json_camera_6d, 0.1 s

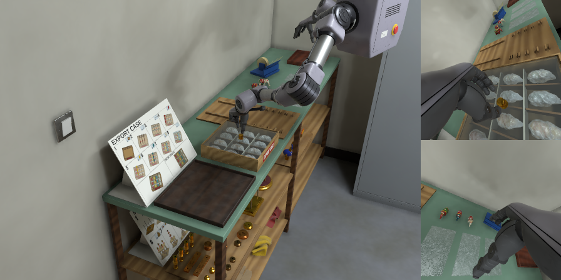R 527 -571 2389, 0 86 51, -69 -37 62, 96, tips 15 -12 123, 26 105 124, 5 106 125, -16 106 122, -40 102 103. L 143 -56 1964, -1 84 54, 15 53 -83, 35, tips 15 -21 124, 23 -71 125, 5 -71 125, -11 -40 66, -27 -38 59. Base. Camera 1081, 0 -86 -51
{"right": {"position": [0.527, -0.571, 2.389], "rotation": [-0.721, 0.355, -0.595, -0.693, -0.369, 0.619], "gripper": 0.096, "thumb": [0.015, -0.012, 0.123], "index": [0.026, 0.105, 0.124], "middle": [0.005, 0.106, 0.125], "ring": [-0.016, 0.106, 0.122], "little": [-0.040, 0.102, 0.103]}, "left": {"position": [0.143, -0.056, 1.964], "rotation": [0.988, -0.072, 0.137, 0.154, 0.533, -0.832], "gripper": 0.035, "thumb": [0.015, -0.021, 0.124], "index": [0.023, -0.071, 0.125], "middle": [0.005, -0.071, 0.125], "ring": [-0.011, -0.040, 0.066], "little": [-0.027, -0.038, 0.059]}, "base": [0.000, 0.000, 0.000]}

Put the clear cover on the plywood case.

{"right": {"position": [0.527, -0.571, 2.389], "rotation": [-0.721, 0.356, -0.594, -0.693, -0.370, 0.619], "gripper": 0.096, "thumb": [0.015, -0.012, 0.123], "index": [0.026, 0.105, 0.124], "middle": [0.005, 0.106, 0.125], "ring": [-0.016, 0.106, 0.122], "little": [-0.040, 0.102, 0.103]}, "left": {"position": [0.143, -0.082, 1.948], "rotation": [0.988, -0.074, 0.134, 0.153, 0.535, -0.831], "gripper": 0.033, "thumb": [0.015, -0.023, 0.124], "index": [0.022, -0.071, 0.125], "middle": [0.005, -0.072, 0.125], "ring": [-0.012, -0.040, 0.065], "little": [-0.027, -0.038, 0.059]}, "base": [0.000, 0.000, 0.000]}
